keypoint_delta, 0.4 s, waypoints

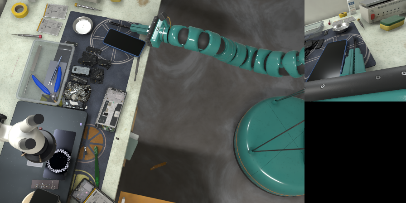R -58 1141 707, -92 24 32, 33 0 94, 1. Camera 1913, 1 94 33, 100 -1 0

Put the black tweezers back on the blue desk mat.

R501506500498500495501500504
